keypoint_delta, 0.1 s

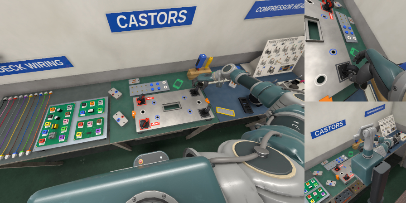R 340 608 475, -2 100 -1, -82 -2 57, 44, tips 15 17 124, 24 76 126, 7 76 125, -10 40 66, -22 39 59. Base. Head -10 60. Camera 717, 0 87 50, 100 0 0

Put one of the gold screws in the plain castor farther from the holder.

R500471500503500498495499503t500499499i500500500m500500500r500500500l500500499 B500500500 E501500
